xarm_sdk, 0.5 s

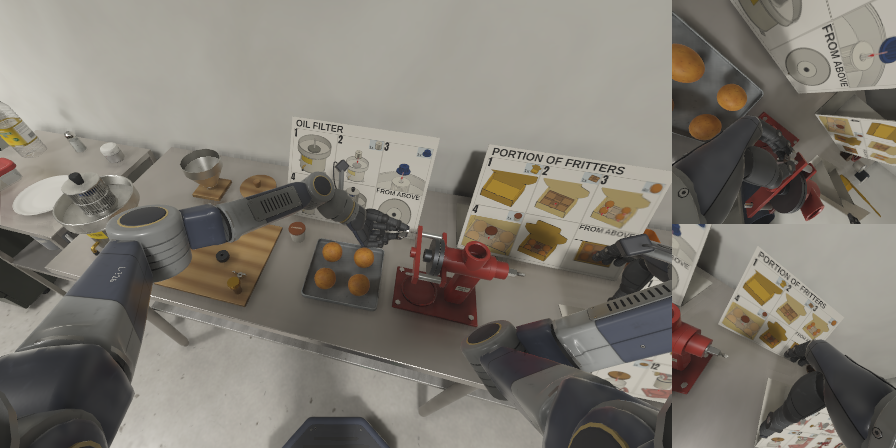R 358 -476 1071, 0 0 -100, 91 -42 0, 96, tips 15 -12 123, 21 106 124, 4 106 125, -13 107 122, -28 104 102. L 540 -158 992, -22 -97 -5, -21 0 98, 4, tips 16 -36 124, 25 -54 125, 8 -56 125, -10 -43 56, -22 -42 51. Base. Head 0 50. Camera 111 -1 1525, 64 0 -77, 0 -100 0
right.set_servo_cartesian([357.7, -476.4, 1071.1, -179.8, -0.1, 65.1])
right.set_gripper_position(850)
right.move_thumb(15.0, -12.0, 123.1)
right.move_index(21.1, 105.7, 124.2)
right.move_middle(4.0, 106.3, 125.3)
right.move_ring(-12.5, 106.7, 121.6)
right.move_little(-28.1, 104.4, 102.2)
left.set_servo_cartesian([540.2, -157.7, 992.1, 92.9, -11.9, -13.6])
left.set_gripper_position(34)
left.move_thumb(16.3, -36.2, 123.9)
left.move_index(24.6, -54.1, 125.3)
left.move_middle(7.5, -56.0, 125.2)
left.move_ring(-10.1, -43.0, 55.5)
left.move_little(-21.8, -41.8, 50.5)
base.move(0.0, 0.0, 0.0)
head.move(0.1, 49.9)

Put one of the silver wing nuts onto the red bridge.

right.set_servo_cartesian([357.8, -476.8, 1070.9, -179.8, -0.1, 65.1])
right.move_thumb(14.9, -12.0, 123.1)
left.set_servo_cartesian([538.9, -164.8, 989.8, 93.6, -12.1, -17.3])
left.set_gripper_position(0)
left.move_thumb(20.5, -61.8, 112.5)
left.move_index(20.2, -39.1, 118.4)
left.move_middle(5.6, -42.9, 117.9)
left.move_ring(-10.2, -43.3, 55.4)
left.move_little(-21.4, -41.7, 50.5)
